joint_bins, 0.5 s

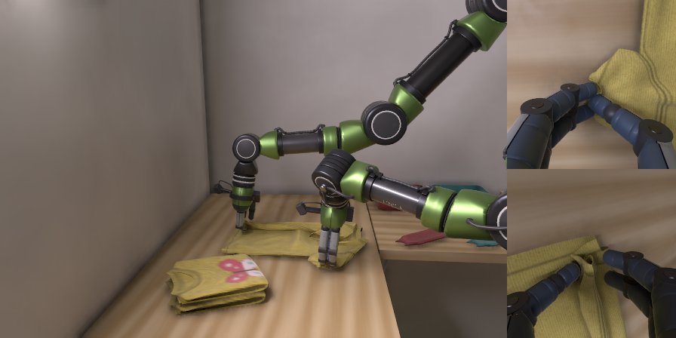R joints -11 36 51 6 -78 95, 697 -168 32, 16 -54 -83, -1 -84 54, 22, tips 0 -20 146, 12 19 146, -12 19 146. L joints -22 -5 105 35 -80 110, 431 21 24, 10 0 -99, 0 -100 0, 0, tips 0 6 144, 12 -3 147, -12 -3 146. Torso joints 636. Base. Camera 283 991 467, 31 -92 -23, -95 -31 -3

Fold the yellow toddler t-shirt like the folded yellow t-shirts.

129 125 137 133 123 125 45 128 128 128 128 128 128 128 128 128 128 128 128 128 128 128 0 128 128 128 128 128 128 128 128 128 128 128 128 128
